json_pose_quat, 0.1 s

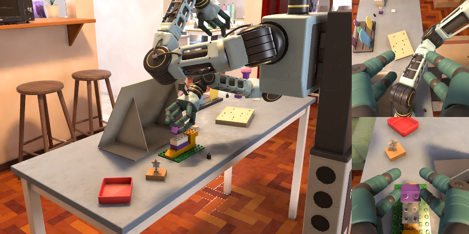R 408 206 919, 0 78 -62, 100 -1 0, 26, tips 19 -21 131, 19 21 131, -19 22 131, -19 -21 131. L 384 -20 1234, -4 -71 -71, -100 5 1, 44, tips 19 30 131, 19 -30 131, -19 -30 131, -19 30 131. Base. Camera -325 1104 1353, 60 -73 -33, -78 -63 -1
{"right": {"position": [0.408, 0.206, 0.919], "rotation": [0.307, -0.640, -0.634, -0.307], "gripper": 0.026, "thumb": [0.019, -0.021, 0.131], "index": [0.019, 0.021, 0.131], "middle": [-0.019, 0.022, 0.131], "ring": [-0.019, -0.021, 0.131]}, "left": {"position": [0.384, -0.020, 1.234], "rotation": [0.280, 0.638, -0.668, 0.261], "gripper": 0.044, "thumb": [0.019, 0.030, 0.131], "index": [0.019, -0.030, 0.131], "middle": [-0.019, -0.030, 0.131], "ring": [-0.019, 0.030, 0.131]}, "base": [0.000, 0.000, 0.000]}

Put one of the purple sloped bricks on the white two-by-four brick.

{"right": {"position": [0.409, 0.206, 0.916], "rotation": [0.304, -0.640, -0.635, -0.307], "middle": [-0.019, 0.012, 0.128], "ring": [-0.019, -0.011, 0.128]}, "left": {"middle": [-0.019, -0.029, 0.132], "ring": [-0.019, 0.029, 0.131]}}
